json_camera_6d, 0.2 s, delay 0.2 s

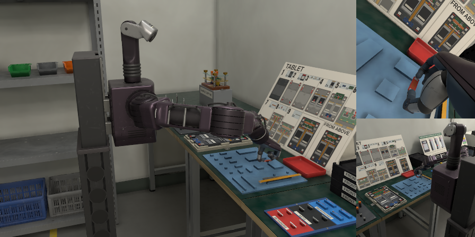R 333 160 1298, -1 93 38, 95 -11 29, 15, tips 14 20 91, 14 58 92, 5 37 59, -8 35 52, -18 34 47. Base. Camera 565, -2 -96 -28
{"arm": {"position": [0.333, 0.160, 1.298], "rotation": [-0.311, -0.360, 0.880, 0.951, -0.109, 0.291], "gripper": 0.015, "thumb": [0.014, 0.020, 0.091], "index": [0.014, 0.058, 0.092], "middle": [0.005, 0.037, 0.059], "ring": [-0.008, 0.035, 0.052], "little": [-0.018, 0.034, 0.047]}, "base": [0.000, 0.000, 0.000]}

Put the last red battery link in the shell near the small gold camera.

{"arm": {"position": [0.304, 0.132, 1.397], "rotation": [-0.310, -0.369, 0.876, 0.951, -0.107, 0.291], "gripper": 0.012, "thumb": [0.014, 0.021, 0.090], "index": [0.014, 0.055, 0.091], "middle": [0.005, 0.037, 0.059], "ring": [-0.008, 0.034, 0.053], "little": [-0.017, 0.034, 0.047]}, "base": [0.000, 0.000, 0.000]}
